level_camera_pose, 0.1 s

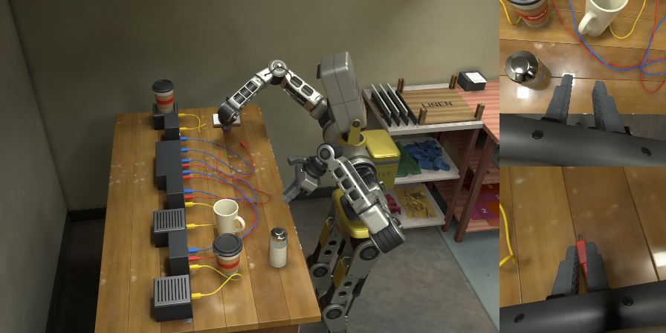R -100 1270 1901, -7 77 64, 99 0 12, 10. L 117 1110 1277, -57 82 1, 3 0 100, 25. Base. Camera 2411, 0 61 79, 100 0 0
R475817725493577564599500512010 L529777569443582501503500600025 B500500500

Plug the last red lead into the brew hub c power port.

R471815719478577560594500535000
